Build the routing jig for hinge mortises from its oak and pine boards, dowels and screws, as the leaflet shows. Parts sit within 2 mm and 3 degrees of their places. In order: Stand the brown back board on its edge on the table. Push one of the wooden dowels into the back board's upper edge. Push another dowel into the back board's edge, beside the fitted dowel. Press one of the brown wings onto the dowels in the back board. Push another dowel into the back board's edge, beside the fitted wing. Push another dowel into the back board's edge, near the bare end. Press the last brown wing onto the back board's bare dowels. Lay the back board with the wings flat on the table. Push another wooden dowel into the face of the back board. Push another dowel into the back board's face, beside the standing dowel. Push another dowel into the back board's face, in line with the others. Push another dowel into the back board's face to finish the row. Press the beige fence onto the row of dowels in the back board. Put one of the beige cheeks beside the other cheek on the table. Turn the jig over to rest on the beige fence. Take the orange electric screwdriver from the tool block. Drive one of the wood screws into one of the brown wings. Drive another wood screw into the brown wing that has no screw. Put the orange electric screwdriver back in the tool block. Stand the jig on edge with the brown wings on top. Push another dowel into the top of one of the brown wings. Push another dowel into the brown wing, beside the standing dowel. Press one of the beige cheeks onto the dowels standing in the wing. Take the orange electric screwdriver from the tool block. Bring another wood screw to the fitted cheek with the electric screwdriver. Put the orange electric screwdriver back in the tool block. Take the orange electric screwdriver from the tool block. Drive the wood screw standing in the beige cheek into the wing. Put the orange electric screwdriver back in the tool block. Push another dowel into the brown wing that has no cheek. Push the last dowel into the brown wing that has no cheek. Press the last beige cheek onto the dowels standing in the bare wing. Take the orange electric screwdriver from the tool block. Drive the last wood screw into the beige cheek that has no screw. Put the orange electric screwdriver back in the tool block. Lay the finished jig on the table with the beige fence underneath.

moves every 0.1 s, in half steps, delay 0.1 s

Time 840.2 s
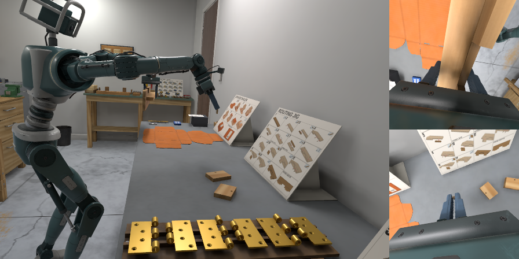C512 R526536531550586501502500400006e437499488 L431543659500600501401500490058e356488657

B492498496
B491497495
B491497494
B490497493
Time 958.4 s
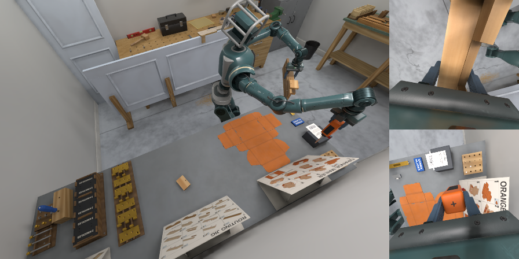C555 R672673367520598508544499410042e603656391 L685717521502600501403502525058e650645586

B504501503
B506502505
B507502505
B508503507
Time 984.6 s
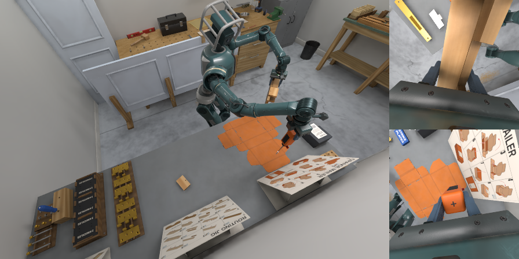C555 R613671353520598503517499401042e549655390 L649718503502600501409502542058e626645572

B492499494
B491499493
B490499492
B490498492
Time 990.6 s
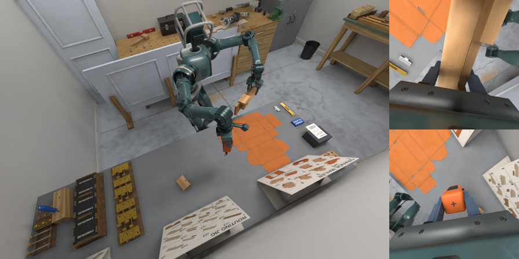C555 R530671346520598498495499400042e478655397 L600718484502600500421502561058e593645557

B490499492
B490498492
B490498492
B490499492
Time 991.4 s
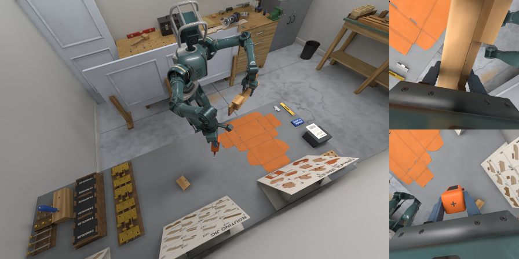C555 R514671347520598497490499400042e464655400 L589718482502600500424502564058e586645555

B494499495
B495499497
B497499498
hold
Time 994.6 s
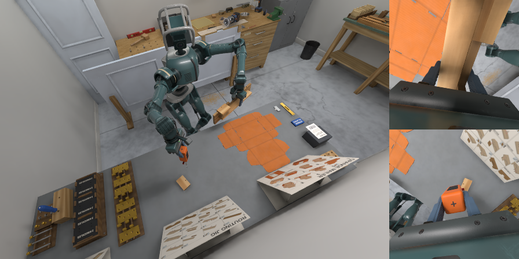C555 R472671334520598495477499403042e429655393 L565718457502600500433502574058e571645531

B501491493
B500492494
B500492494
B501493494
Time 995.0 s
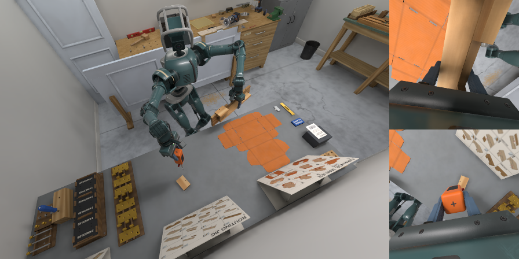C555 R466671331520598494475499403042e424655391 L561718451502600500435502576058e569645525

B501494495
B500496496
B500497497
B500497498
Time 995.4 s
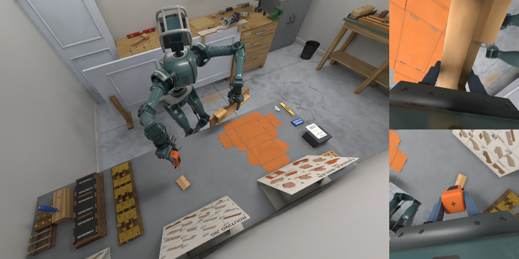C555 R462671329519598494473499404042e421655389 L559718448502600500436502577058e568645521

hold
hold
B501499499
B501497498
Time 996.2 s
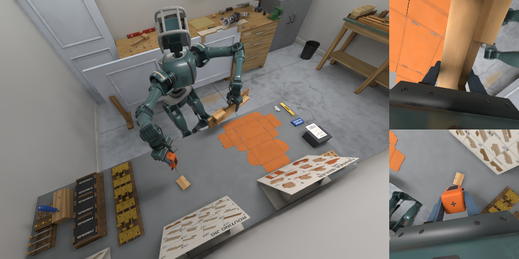C555 R458671326519598494472499404042e418655388 L556718444502600500437502577058e566645518

B501491493
B501490492
B501489491
B500489491
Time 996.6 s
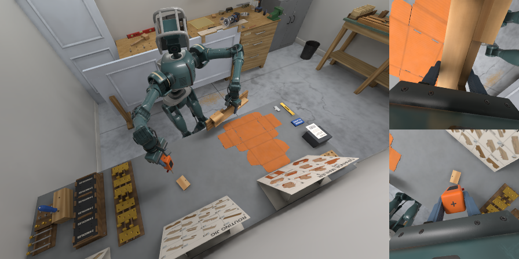C555 R451671323519598493470499405042e413655385 L553718439502600500439502579058e564645512

B501490492
B501490492
B501490493
B500491493
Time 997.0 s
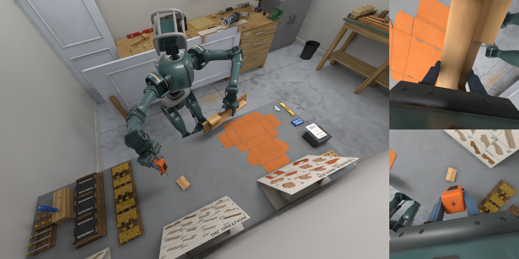C555 R444671320519598493467499405042e407655383 L548718433502600499440502580058e562645506

B501493494
B501494495
B501495496
B500496497
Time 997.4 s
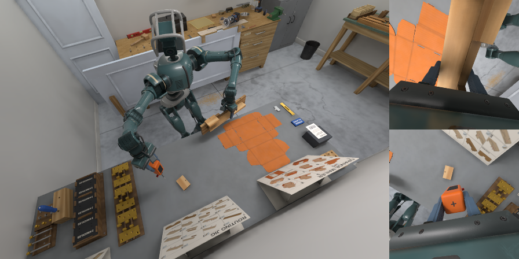C555 R439671317519598492466499406042e403655381 L545718429502600499442502581058e560645501

hold
B500499499
B500499499
B500498498
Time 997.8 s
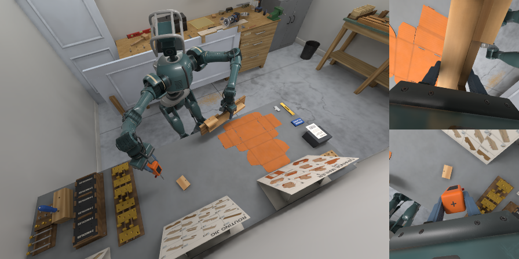C555 R438671317519598492465499406042e401655380 L544718428502600499442502582058e559645500

B500496497
B501494496
B501493495
B501493494
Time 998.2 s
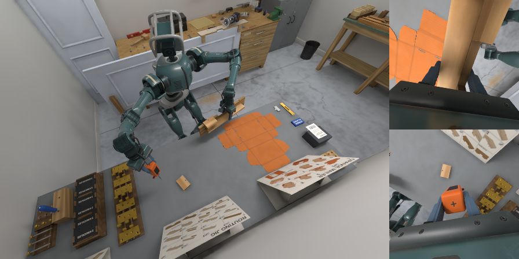C555 R435671316519598492465499406042e399655380 L543718426502600499443502582058e558645498

B500492493
B500491493
B501490492
B501490492
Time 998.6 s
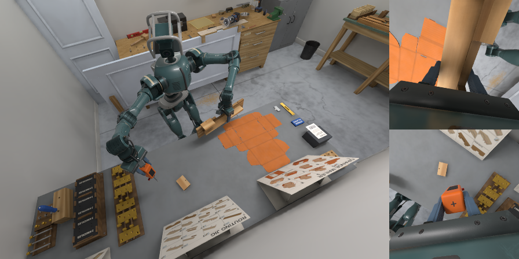C555 R428671313519598492463499407042e395655378 L538718421502600499445502583058e555645493

B501489491
B501489492
B501489491
B501490492
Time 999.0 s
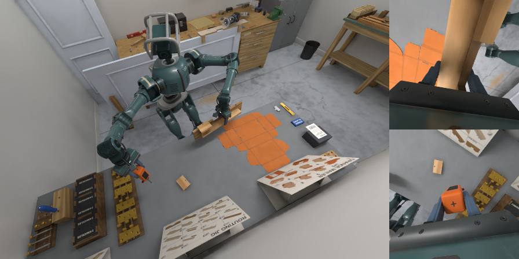C555 R421671310519598491460499408042e389655376 L533718415502600499447502585058e552645487

B501490492
B501491493
B501491493
B500492493
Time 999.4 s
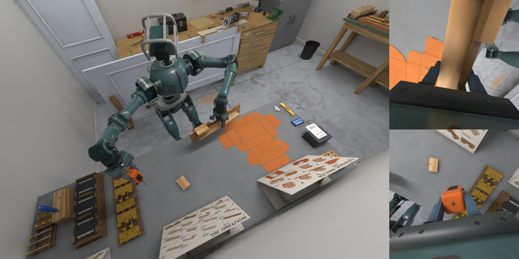C555 R414671307518598491458499409042e383655374 L528718410502600499449502586058e549645481

B500493494
B500495496
B501496497
B501497498
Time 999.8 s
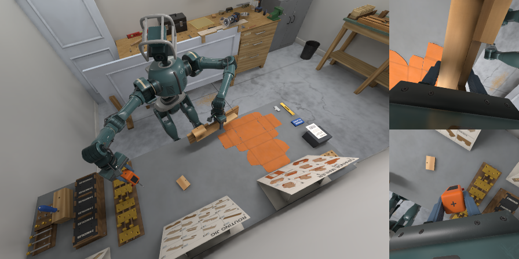C555 R409671306518598491457499410042e379655373 L525718407502600499450502587058e547645477

hold
B500499499
B500499498
B500497498
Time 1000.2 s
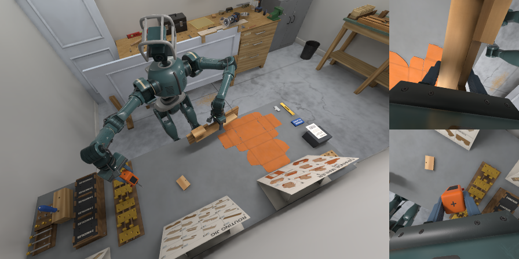C555 R408671305518598490457499410042e378655372 L524718405502600499450502587058e546645476

B500495497
B500494495
B501493494
B501492493
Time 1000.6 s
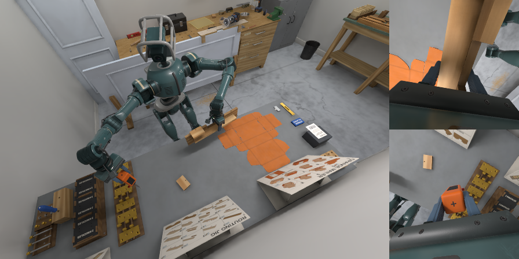C555 R404671304518598490455499410042e375655372 L522718403502600499451502587058e545645473

B501490493
B501490492
B501490492
B501490491
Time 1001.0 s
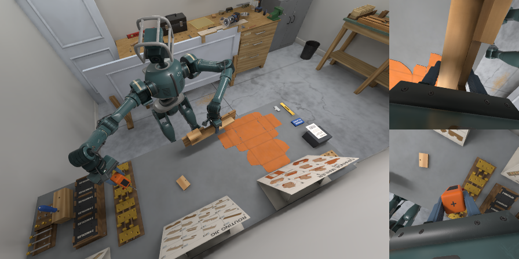C555 R397671302518598490454499411042e370655370 L517718398502600499453502588058e542645468

B501489492
B501490492
B500491493
B500492493
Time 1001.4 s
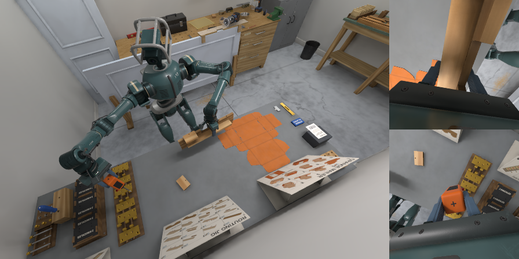C555 R390671300518598490452499412042e364655368 L512718394502600499455502589058e538645462

B501492494
B501493495
B500495496
B500497497
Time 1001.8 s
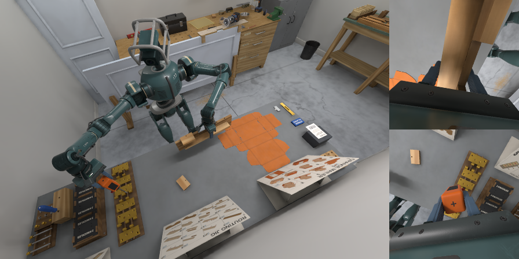C555 R384671298517598489450499413042e359655367 L508718390502600499457502590058e535645458

hold
B500499499
B500498499
B500497498
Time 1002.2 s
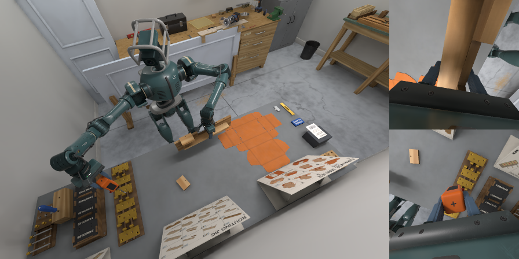C555 R383671298517598489450499414042e358655367 L507718389502600499457502590058e534645457

B501496497
B501494495
B501493494
B500492493
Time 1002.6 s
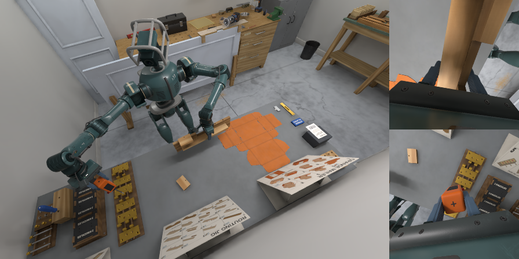C555 R379671297517598489449499414042e356655367 L504718387502600499458502591058e533645455

B501491493
B501490492
B501489492
B501489492
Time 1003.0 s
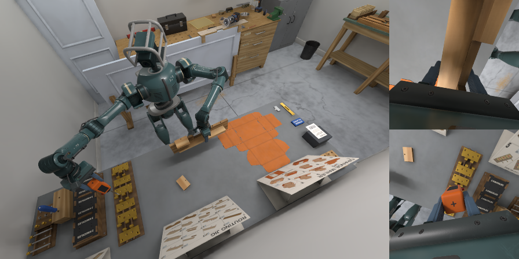C555 R372671296517598489447499415042e350655366 L499718382502600499460502592058e529645450

B501490492
B501490492
B501490492
B501491492
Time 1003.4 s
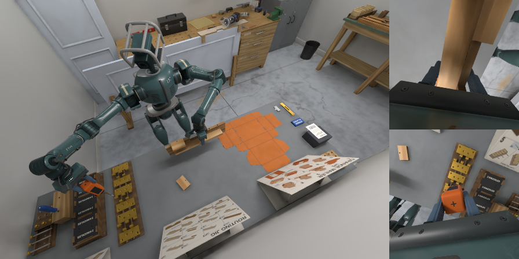C555 R364671294517598488445499417042e344655365 L494718378502600499463502593058e525645445

B500492493
B500493494
B500494496
B501495496
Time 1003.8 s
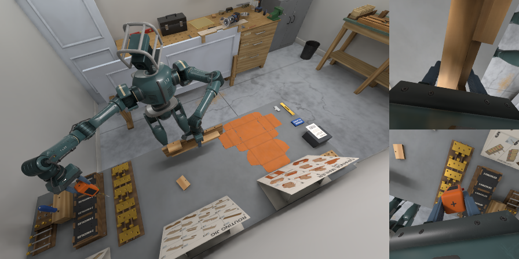C555 R358671293516598488443499418042e339655364 L489718374502600499464502593058e521645440

B501496497
hold
hold
B500499499
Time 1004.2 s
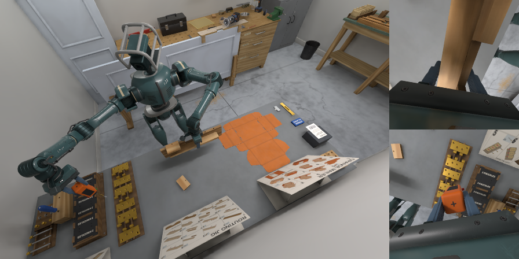C555 R355671293516598488443499418042e337655364 L487718373502600499465502594058e520645438

B500497498
B500495496
B500494495
B501492494
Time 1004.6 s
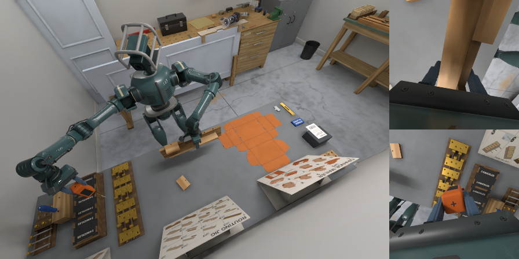C555 R354671292516598488442499418042e335655364 L486718372502600499466502594058e519645437

B501491493
B501490492
B501490492
B501490492
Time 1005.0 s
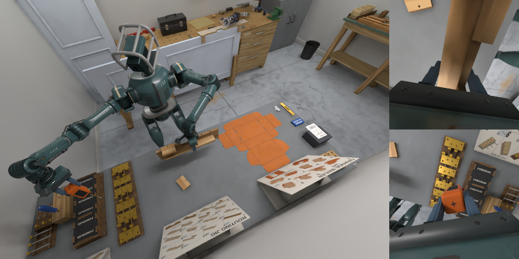C555 R346671291516598487440499420042e330655363 L480718368502600499468502595058e515645433

B501490492
B501490492
B501490492
B500490492
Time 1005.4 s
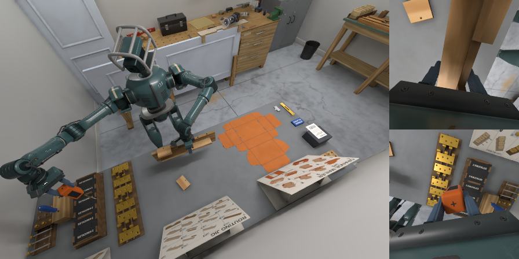C555 R338671290516598487438499421042e324655362 L474718364502600499470502595058e511645428

B500491493
B501493494
B501494495
B500495496
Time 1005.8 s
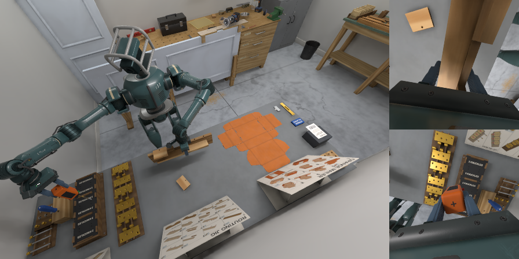C555 R332671290515598487437499423042e319655362 L469718360502600499472502596058e506645424

hold
B500499499
hold
B501498499
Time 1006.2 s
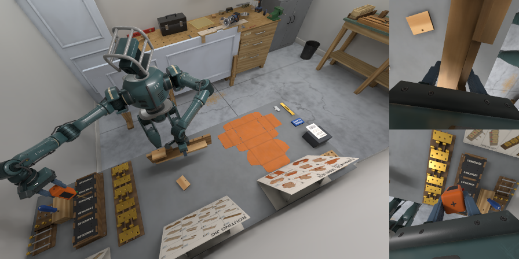C555 R330671290515598486436499423042e317655362 L467718360502600499473502596058e505645422

B501496497
B500495496
B500494495
B501492494
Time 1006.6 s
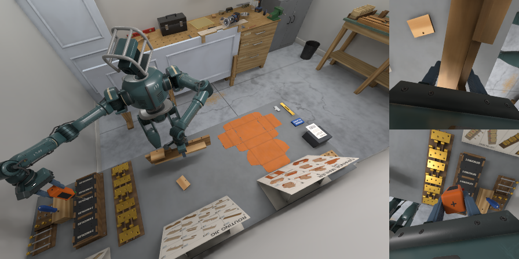C555 R327671290515598486436499423042e315655362 L465718358502600499473502596058e504645421

B501491493
B501491493
B501490492
B501489491
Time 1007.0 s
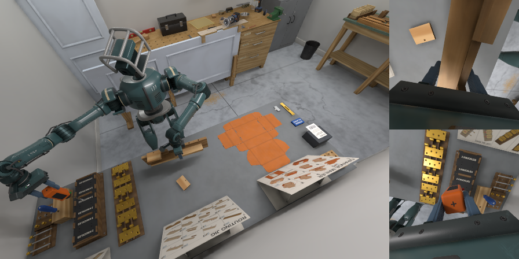C555 R320671289515598486434499425042e310655362 L460718355502600499475502597058e500645417

B501489491
B501490492
B501490492
B500491493
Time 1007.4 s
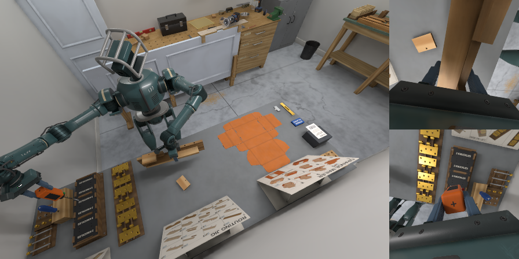C555 R312671289515598486432499426042e304655362 L453718351502600499478502597058e495645412

B500491493
B501492494
B501494495
B501495496
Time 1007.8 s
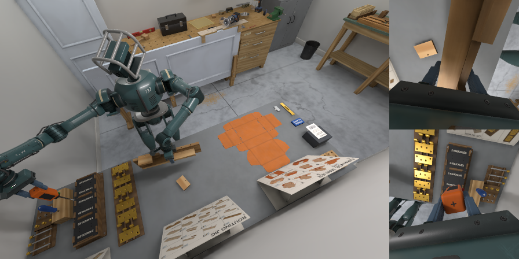C555 R305671289514598485431499428042e298655362 L448718348502600498480502598058e490645408

B500496497
hold
hold
hold
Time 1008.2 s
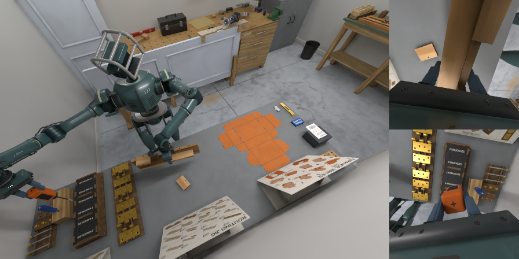C555 R303671289514598485430499428042e296655362 L445718347502600499480502598058e488645407

hold
hold
L500500500500500500500
L501500502
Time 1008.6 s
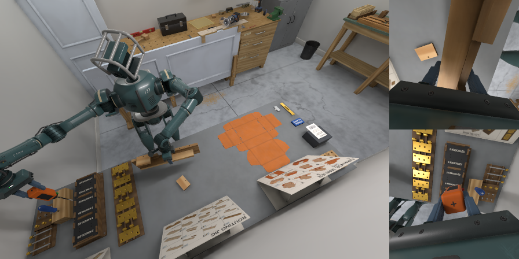C555 R303671289514598485430499428042e296655362 L446718347502600498480502598058e488645407

L501502502
L499520504
L502546506
L502572508499498502500
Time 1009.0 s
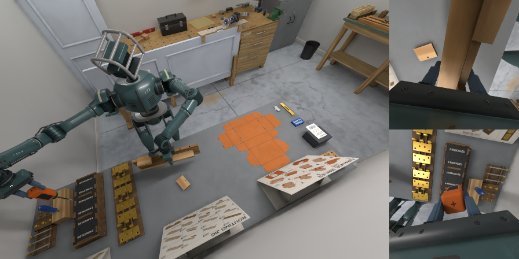C555 R303671289514598485430499428042e296655362 L446722348503600498480502598058e488646407

L504582505
L502584508
L499574504500500500500
L499558502
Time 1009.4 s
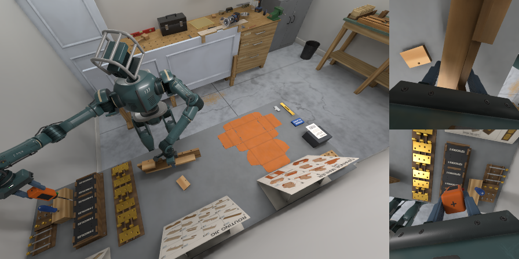C555 R303671289514598485430499428042e296655362 L447740349502600498479503598058e489655405

L501542502
L503524503
hold
hold
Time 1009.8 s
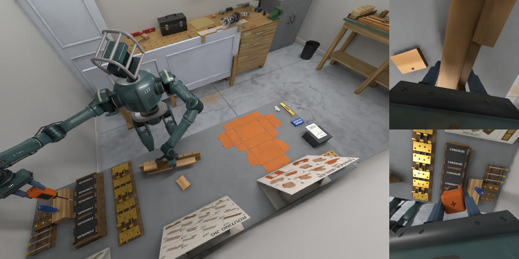C555 R303671289514598485430499428042e296655362 L446746349501600497479503598058e488660404

hold
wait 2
R524494512500492500500
R551492524501484502500
R576488538501476504500
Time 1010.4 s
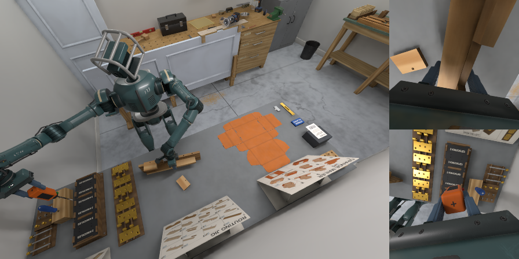C555 R305671290515598485432499427042e295656362 L446746349501600498479502598058e488660404

R588488545502472501500e490498507
R596486549502470501500e492492509 L501510504499500498500
R598486550502468501500e501488502
R600486549501468502500e506490498
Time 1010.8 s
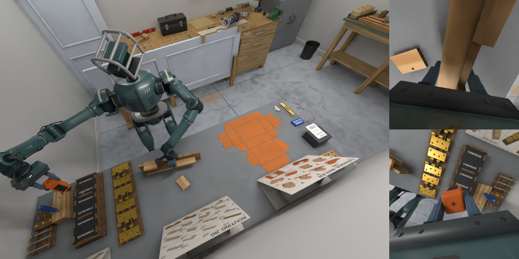C555 R322669299515598489447499415042e293656364 L446746349501600497479503598058e488660404

R598486548500468500500e511484495
R600484549502468499500e517474493
R603484551502468501500e521462494
R600486549500468500500e522454496
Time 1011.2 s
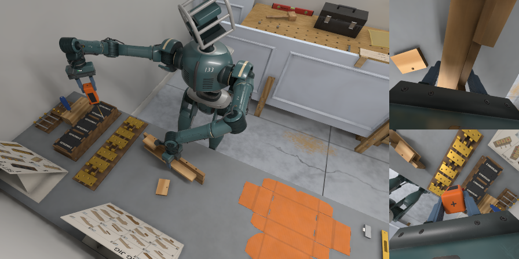C553 R382675437505599484407499463042e391662508 L478755383499600498561503579058e547669387

R602486457500468500500e514452478
R600486456501468498500e519446471
R602484455501468498500e520452463
R602484455499468497500e523456458
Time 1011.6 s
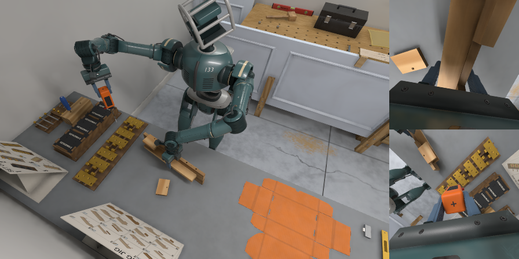C553 R403673429509599486418500443042e394652503 L478755383499600498561503579058e547669387

R602486455498468499500e526460455
R602486455498468499500e528468447
R602486457499468497500e530476441
R602488457499468497500
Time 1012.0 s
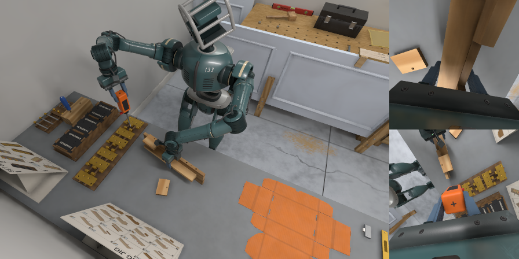C553 R425670420513598488433500425042e400644493 L478755383499600498561503579058e547669387

R597492457498468499500
R587508461497470497500
R566530470497476497500
R538544484499482497500
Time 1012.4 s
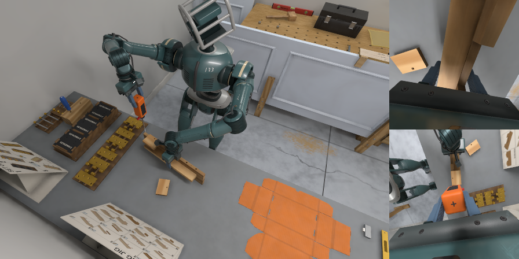C553 R446669411517598491452500412042e407641480 L478755383499600497561503579058e547669387

R514544493498488499500
R503528499
R500510500500498500500
hold
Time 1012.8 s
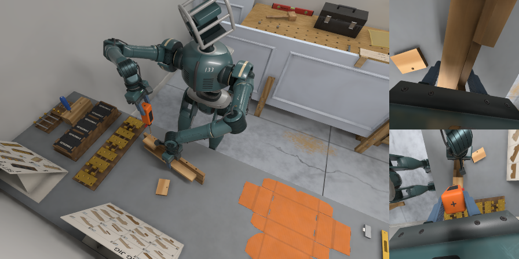C553 R451678409519598491461499408042e406645477 L478755383499600498561503579058e547669387

hold
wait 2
R498498499
hold
hold
